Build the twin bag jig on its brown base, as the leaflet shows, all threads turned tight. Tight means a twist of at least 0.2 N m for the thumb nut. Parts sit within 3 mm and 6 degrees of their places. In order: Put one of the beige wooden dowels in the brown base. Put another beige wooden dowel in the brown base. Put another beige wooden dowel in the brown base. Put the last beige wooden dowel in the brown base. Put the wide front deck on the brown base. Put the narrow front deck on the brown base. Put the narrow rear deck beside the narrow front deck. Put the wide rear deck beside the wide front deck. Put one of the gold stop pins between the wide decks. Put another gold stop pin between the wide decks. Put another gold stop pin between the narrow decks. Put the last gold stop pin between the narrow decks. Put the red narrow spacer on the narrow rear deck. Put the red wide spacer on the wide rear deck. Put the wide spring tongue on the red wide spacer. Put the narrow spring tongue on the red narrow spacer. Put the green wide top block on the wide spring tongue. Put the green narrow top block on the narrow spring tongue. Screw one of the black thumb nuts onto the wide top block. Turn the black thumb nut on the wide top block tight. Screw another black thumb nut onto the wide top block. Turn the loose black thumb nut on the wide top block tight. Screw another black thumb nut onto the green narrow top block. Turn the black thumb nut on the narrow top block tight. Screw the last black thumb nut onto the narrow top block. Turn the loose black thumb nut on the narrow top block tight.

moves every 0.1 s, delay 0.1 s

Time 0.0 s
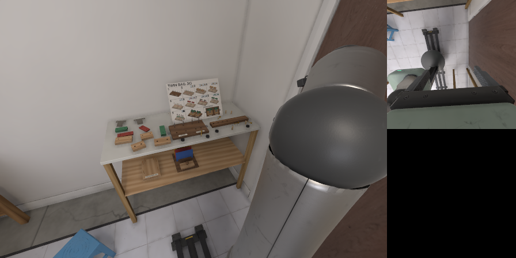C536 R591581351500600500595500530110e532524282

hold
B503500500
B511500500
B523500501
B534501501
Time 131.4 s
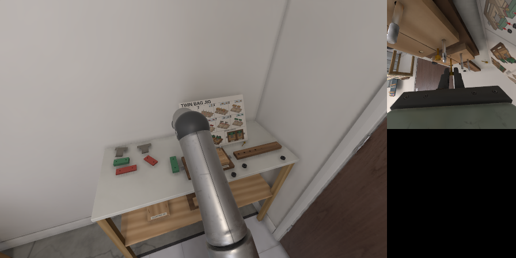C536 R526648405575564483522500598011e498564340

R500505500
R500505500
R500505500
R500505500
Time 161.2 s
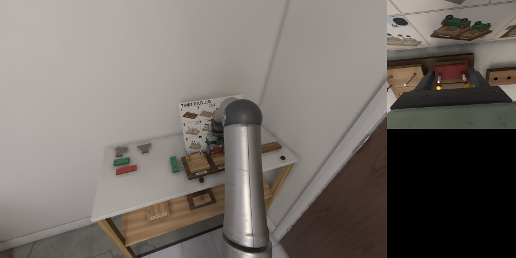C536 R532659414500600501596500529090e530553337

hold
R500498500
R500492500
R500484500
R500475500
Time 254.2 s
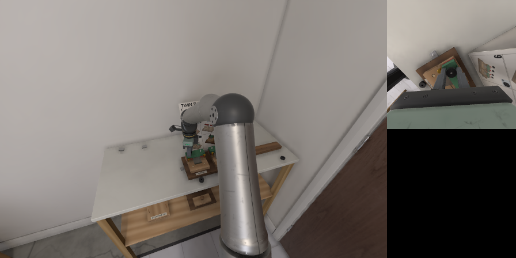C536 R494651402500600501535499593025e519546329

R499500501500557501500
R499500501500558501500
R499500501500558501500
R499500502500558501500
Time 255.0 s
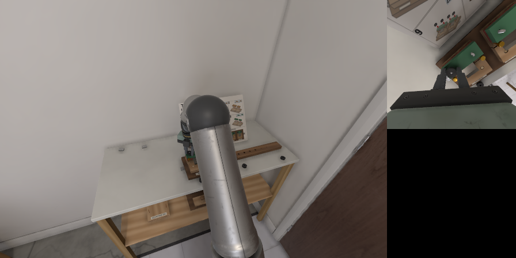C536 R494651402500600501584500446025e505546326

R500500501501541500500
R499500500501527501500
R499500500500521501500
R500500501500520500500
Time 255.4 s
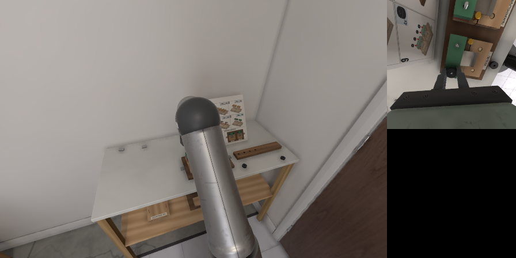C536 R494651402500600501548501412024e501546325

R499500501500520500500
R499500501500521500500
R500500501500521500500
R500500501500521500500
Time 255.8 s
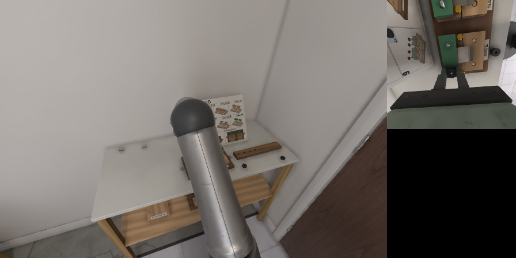C536 R494651402500600501516501401024e498547324

R500500501500521501500
R499500501500521501500
R499500501501522500500
R500500501501520500500
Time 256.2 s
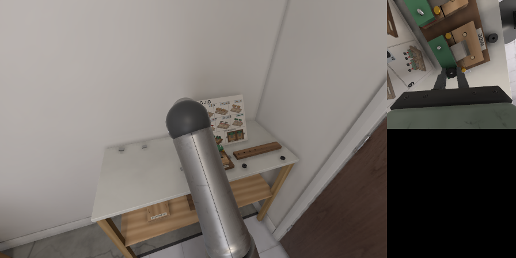C536 R494651402500600501484501401025e495548324

R500500501500512500500
hold
hold
R501500501500506500500
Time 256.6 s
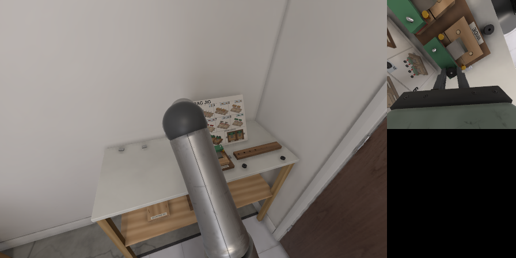C536 R494651402500600500477500403025e494548324

R501500501500511500500
R500500501501513500500
R500500501501513500500
R500500501500508500500
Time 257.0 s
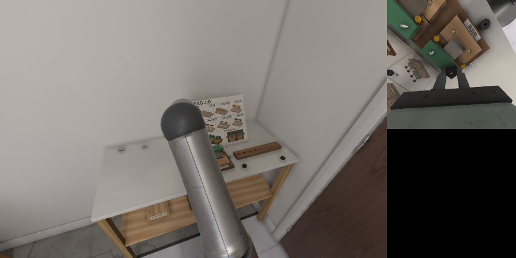C536 R494651403500600501460501409025e493549323

hold
hold
R501500500500506500500
R501500500500511500500
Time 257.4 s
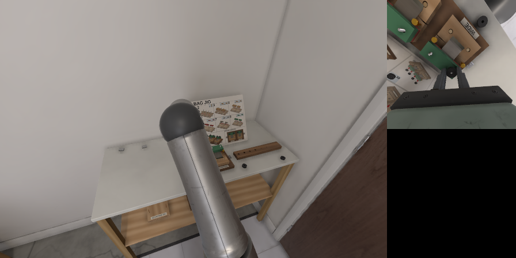C536 R494651402500600500453500412025e492549323

R500500500500513500500
R500500501500512500500
R500500501501507500500
hold
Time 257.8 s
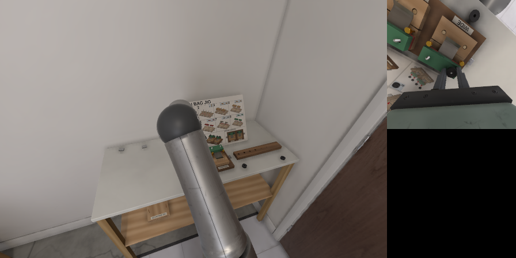C536 R494651403500600501442500419025e491549323

hold
R500500500500506500500
R500500500500512500500
R500500500500514500500
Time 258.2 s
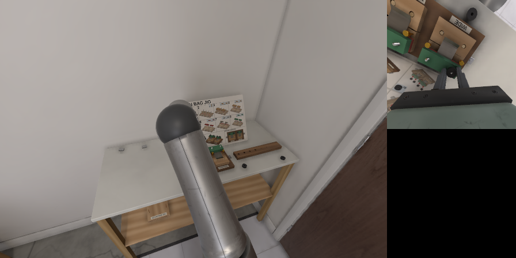C536 R494651403500600501434500425024e490550323

R500500500500513500500
R500500500500509500500
hold
hold
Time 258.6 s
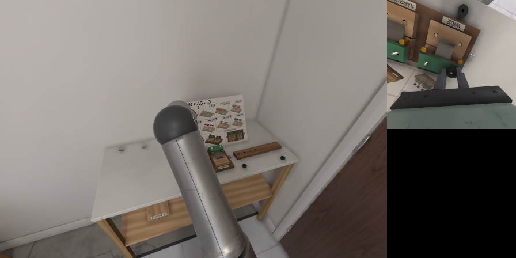C536 R494651403500600501426500433024e489550323

R500500500500507500500
R500500500500512500500
R500500500500514500500
R500500500500513500500
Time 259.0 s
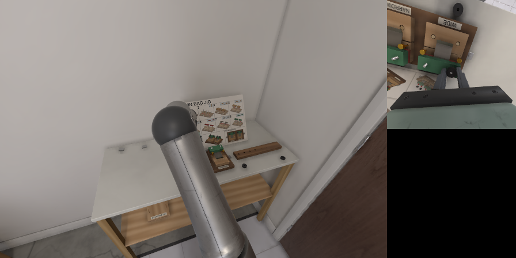C536 R494651403500600501416500446025e488550322

R500500500500508500500
hold
hold
R500500500500501500515
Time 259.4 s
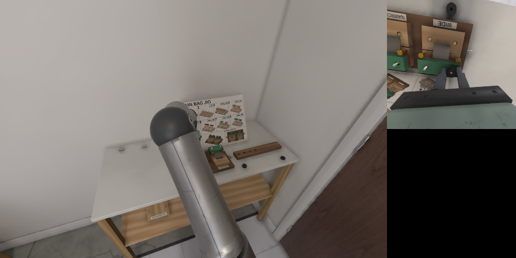C536 R494651403500600501414500449025e487551322

hold
hold
hold
R500499500
R501495499
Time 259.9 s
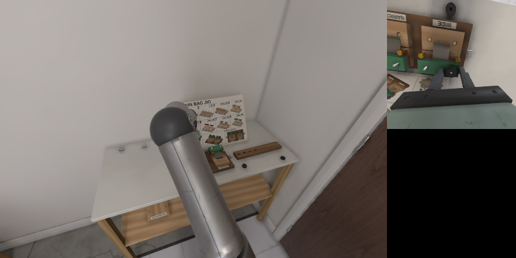C536 R494651403500600501414500450040e487551322

R502490497500499500500
R506489487500495500500
R511491477499491500500
R516495468499488500500
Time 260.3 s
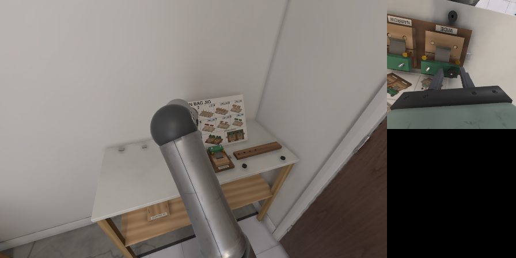C536 R497647397500600500417500444040e490546318

R518499463500487500500
R519503461500486499500
R519508462499486499491
R517517466499487500500
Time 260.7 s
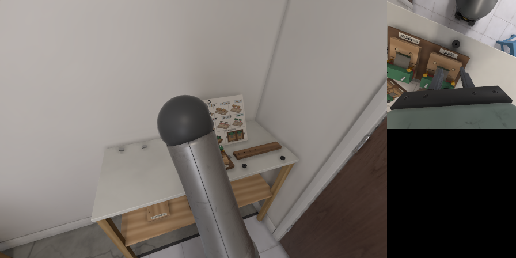C536 R505649380500600500431500427031e497537307

R515523471500489500500
R510524480500493500500
R504519489499496500500
R502511496
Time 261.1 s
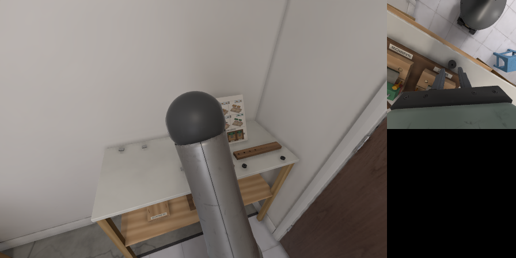C536 R509659371500600500441500419031e500536308

hold
hold
hold
R500500500500494500511
R500500500500486500500
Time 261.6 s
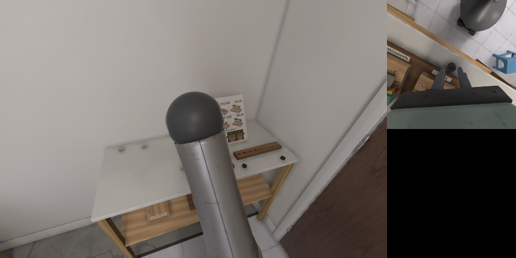C536 R510659371500600500442500419031e500536308

R500500500500478500500
R500500500500473500500
R500500500500471500500
R500500501500470500500
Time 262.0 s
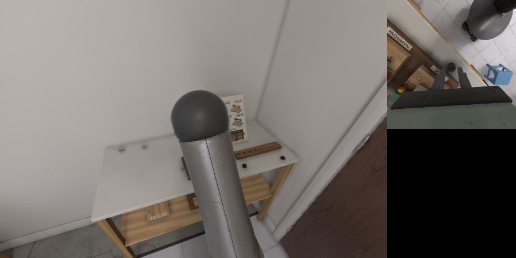C536 R509659370500600500480500402042e503535309

R500500501500470500500
R500500500500470500500
R500500499500470500500
R500500500500471500500
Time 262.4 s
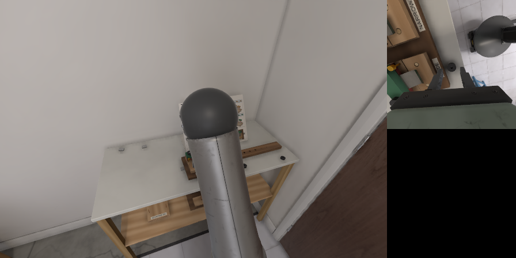C536 R509659371501600500527500404042e507534309

R500500500500471500500
R500500500500470500500
R500500500500470501500
R499500500500471501500
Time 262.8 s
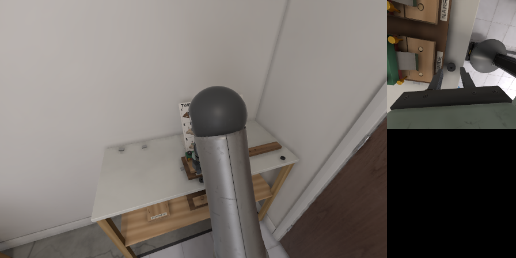C536 R509659371501600500563500422042e510534309

R499500500500471500500
R500500500500470500500
R500500500500470500500
R500500500500472500500
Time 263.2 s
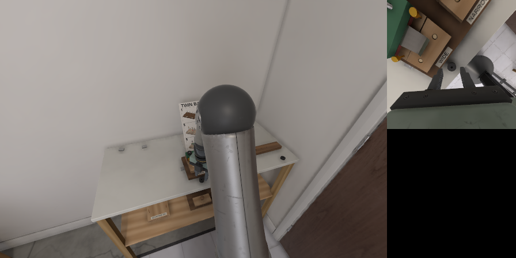C536 R509659371500600501591500458042e514534310

R500500500500477500500
R500500500500483500500
R500500500500491500500
R500500500
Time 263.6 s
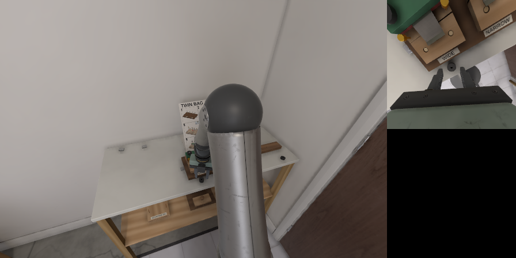C536 R509659371500600501599500489042e516533310

hold
hold
R500505500
R500510501
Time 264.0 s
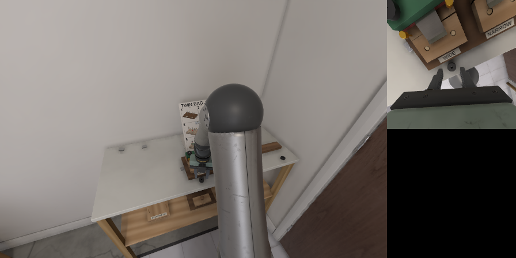C536 R509660371500600501599500490042e515534311

R500515501
R501517501
R501513500
R500507500
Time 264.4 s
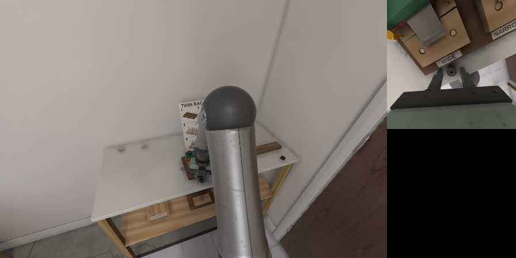C536 R509666371500600501599500490042e515536315

hold
R500501500
R500500500500500500472
hold
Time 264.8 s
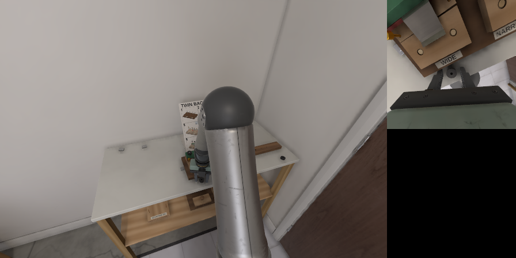C536 R509667371500600501599500490024e515537316

hold
hold
hold
hold
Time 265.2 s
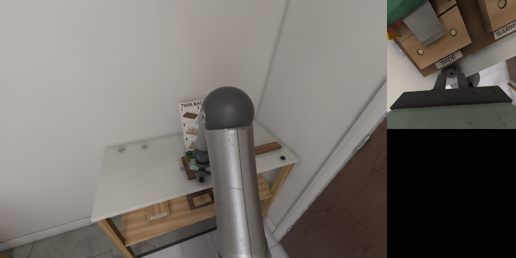C536 R509667371500600501599500490024e515537316

R500492500
R500482502
R500469507500498500500
R500460513500496500500
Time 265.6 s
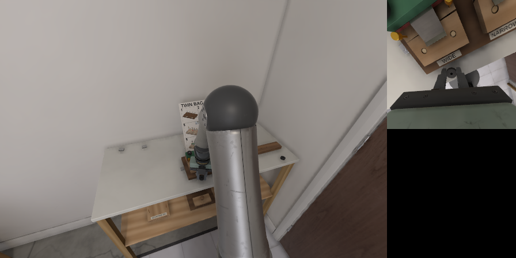C536 R509659372500600501600500491024e516534311

R500460522500493500500
R500466533500490500500
R499477542500487500500
R499488546500485500500
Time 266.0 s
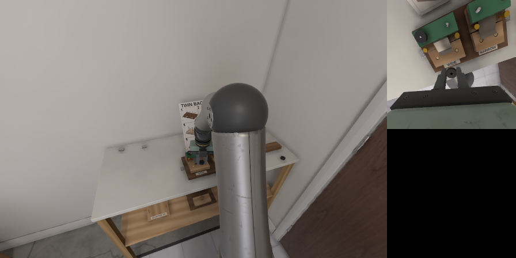C536 R509644386500600501600500506024e517534312

R499496548500485500500
R500500547501485500500
R500503535501489500500
R499504520501494500500
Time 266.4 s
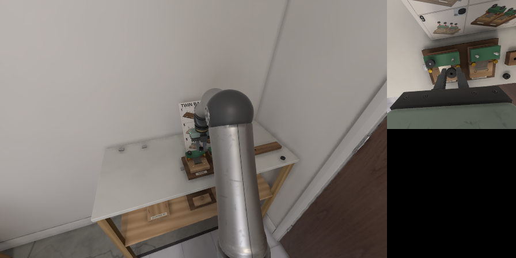C536 R509644405500600500596500527024e518543325

R499503509501497500500
hold
hold
hold
hold
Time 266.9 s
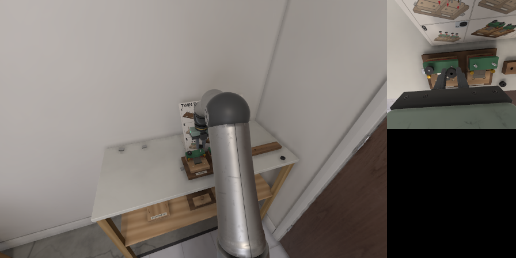C536 R509644407500600501596500529024e518544327

R500501500
R500503500
R500505501
R500505501
R500505500
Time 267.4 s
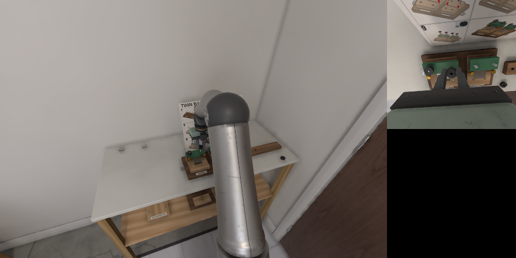C536 R509646408500600501596500529024e518545328

R500505500
R500505500
R500505500
R500505500
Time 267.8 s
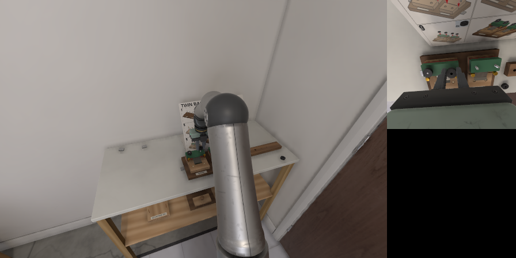C536 R509648408500600501596500529024e517546328

R500506500
R500508500
R500500500
hold
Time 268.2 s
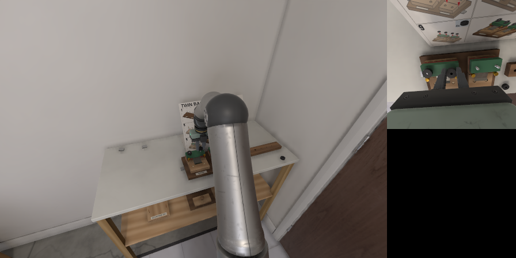C536 R509648408500600501596500529024e517546328

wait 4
R500501500
R500503500
R500504500
hold
hold
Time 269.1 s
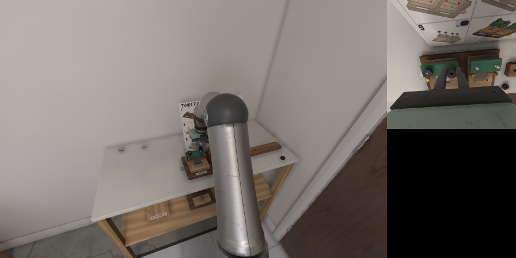C536 R509648408499600501596500529024e517546329

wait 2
R501503500
R500503499
R499504499
hold
R499503500
R499504501
hold
R500503501
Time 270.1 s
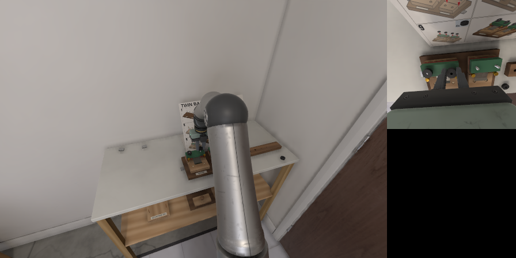C536 R509648408500600501596500529024e517546329

hold
R501504501
R502503501
R502503500
hold
R502504499
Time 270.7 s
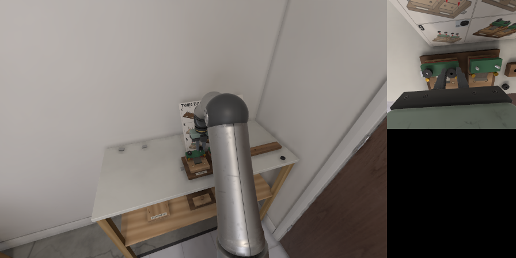C536 R509648408499600501596500529024e518546329

R502504498
hold
R500503499
hold
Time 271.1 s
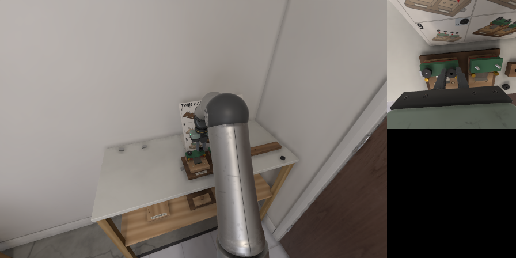C536 R509649407499600501596500529024e518546328

R500501500
R500503500
R500504500
R500503500
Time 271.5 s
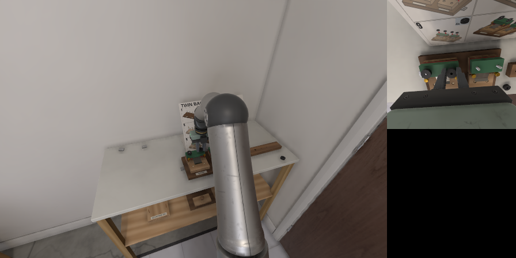C536 R509650407499600501596500529024e517546329

R501503500
R500504500
R500504500500500501500
R500505500
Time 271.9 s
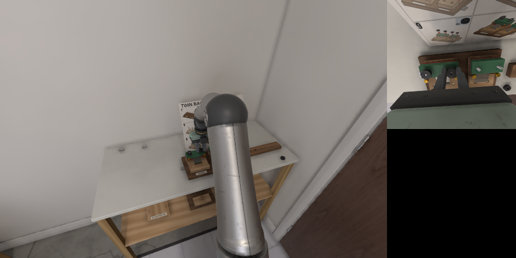C536 R509650408499600501596501529024e518546329

hold
R500504500499500500500
hold
R500503499
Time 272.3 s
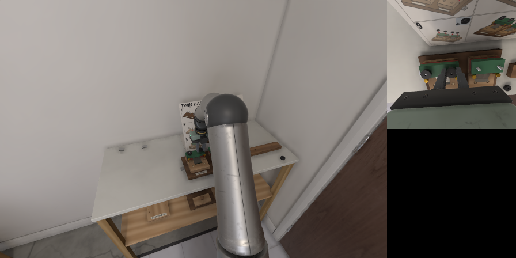C536 R509650407499600501596501529024e518546329

R500500500500500500500
hold
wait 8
R500500500500523500500
R500500500499545500500
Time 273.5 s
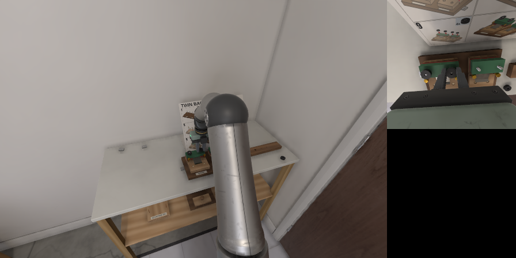C536 R509650407499600501599501515024e516546329

R500500500499551501500
R500500500500552501500
R500500500500553501500
R500500500499553501500
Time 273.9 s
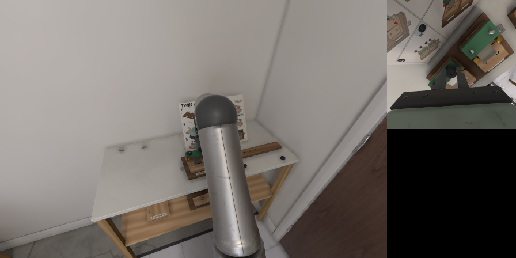C536 R509650407499600501572501431024e510547328

R500500500499552501500
R499500500500552501500
R499500500500552501500
R499500500500552501500
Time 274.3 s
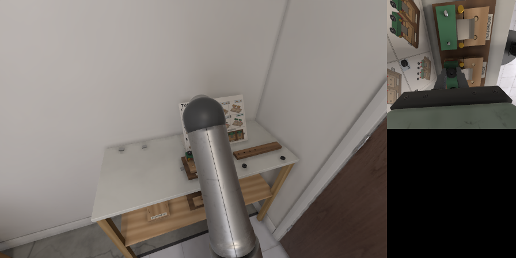C536 R509650407499600501500501400024e503548328

R499500501499553501500
R499500501499553501500
R499500501500552500500
R499500501500552500500
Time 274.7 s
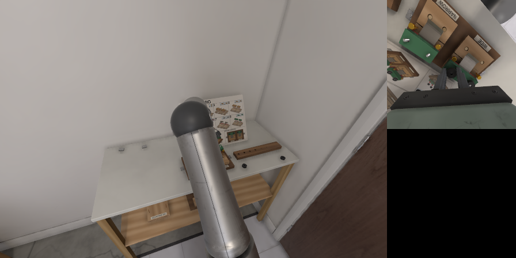C536 R509650407499600501435500424024e496550327

R499500501499552501500
R499500501499549501500
R499500501500530500500
R500500501500510500500
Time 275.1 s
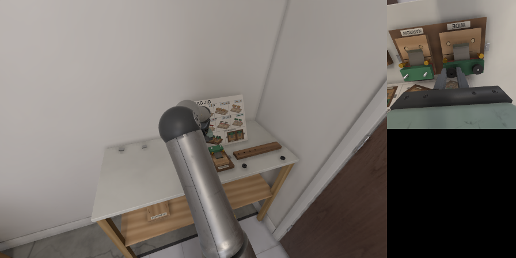C536 R509650407499600501402499482024e490553327

hold
hold
R500500500
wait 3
R500500500500500500511
hold
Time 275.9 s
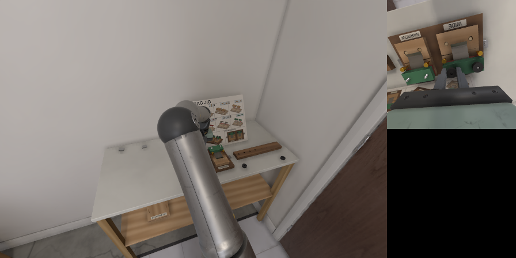C536 R509650407499600501402499482024e490553327

hold
hold
R500500500500491500500
R500500501501468500500
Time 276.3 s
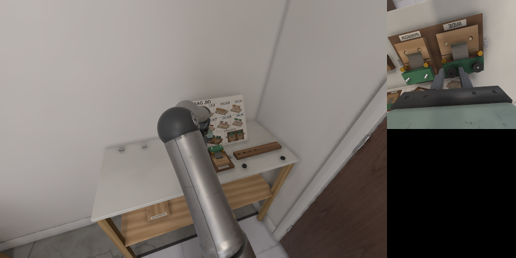C536 R509650407499600501403499477035e491553327

R500500502501450500500
R500500501500445499500
R500500500500444499500
R500500500501444500500
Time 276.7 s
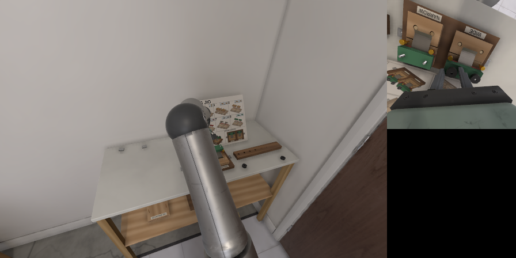C536 R509650407499600501451500413035e498550328

R500500500501444500500
R500500500500444500500
R500500500500444499500
R500500500501444499500
